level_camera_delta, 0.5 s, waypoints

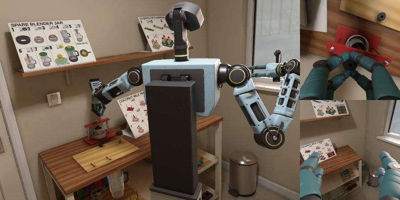R 539 247 1171, -23 20 95, 97 9 22, 112, tips 19 -66 131, 19 66 131, -19 66 131, -19 -66 131. L -407 545 1572, 0 100 0, -57 0 -82, 0, tips 20 6 130, 19 -8 131, -19 -3 130, -19 3 130. Base. Camera 1588, -2 29 96, 100 8 0

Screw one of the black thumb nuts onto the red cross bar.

R500500499500500500500 L528508518t499495498i500509496m500506497r500492496 B500500500
